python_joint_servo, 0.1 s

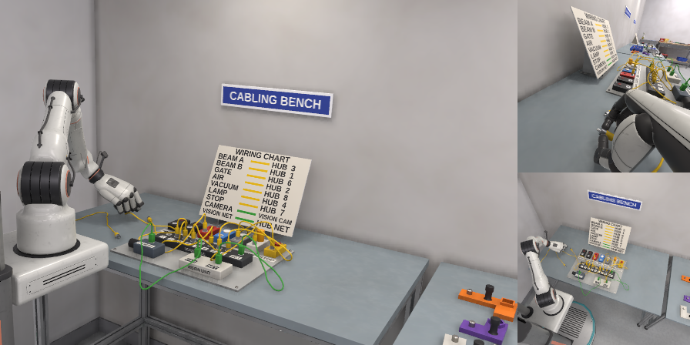R joints -41 48 88 145 -71 10, 672 276 28, 48 5 -88, 11 -99 0, 0, tips 24 50 154, 26 80 156, 9 63 90, -14 59 81, -31 59 73. Torso joints 573. Base. Camera -796 -1127 671, 85 48 -22, 50 -87 6
arm.servo_j([-0.712, 0.842, 1.541, 2.525, -1.248, 0.177])
arm.gripper.move(0.000)
arm.move_thumb(0.024, 0.050, 0.154)
arm.move_index(0.026, 0.080, 0.156)
arm.move_middle(0.009, 0.063, 0.090)
arm.move_ring(-0.014, 0.059, 0.081)
arm.move_little(-0.031, 0.059, 0.073)
torso.move(0.573)
base.move(0.000, 0.000, 0.000)

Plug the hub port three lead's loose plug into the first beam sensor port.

arm.servo_j([-0.704, 0.784, 1.559, 2.540, -1.302, 0.075])
arm.move_thumb(0.028, 0.073, 0.142)
arm.move_index(0.031, 0.059, 0.143)
arm.move_ring(-0.014, 0.061, 0.080)
arm.move_little(-0.030, 0.059, 0.072)
